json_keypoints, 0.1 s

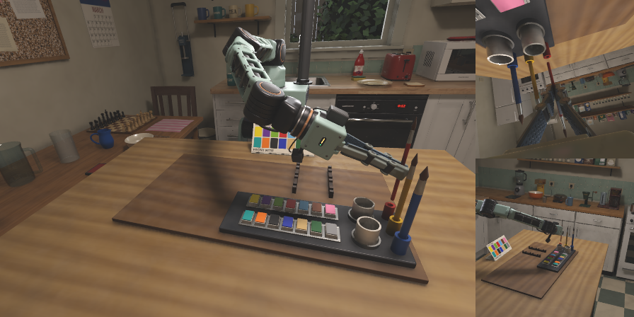R 693 377 146, -2 91 -41, -100 -2 0, 5. Base. Camera 1168 230 383, -84 -30 -45, -32 95 -4
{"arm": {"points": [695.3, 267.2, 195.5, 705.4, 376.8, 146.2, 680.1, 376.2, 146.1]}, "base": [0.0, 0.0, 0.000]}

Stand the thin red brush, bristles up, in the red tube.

{"arm": {"points": [695.0, 266.6, 194.2, 702.2, 376.3, 145.0, 682.2, 375.8, 145.0]}, "base": [-0.1, 0.2, 0.000]}
